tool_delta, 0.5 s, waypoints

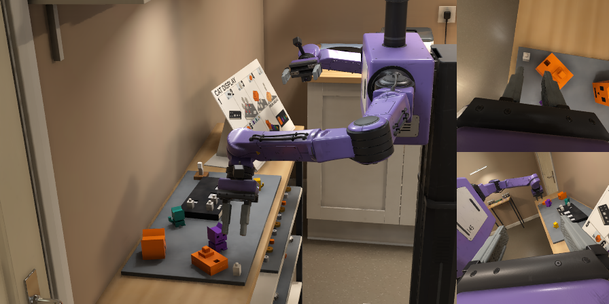R 211 619 2126, -28 7 -96, -94 19 29, 94. L -17 791 1420, -14 83 -55, -97 0 24, 34. Base. Camera 893, -2 38 92, 100 4 0

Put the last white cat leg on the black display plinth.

R500500500 L514483554500500499500 B500500500
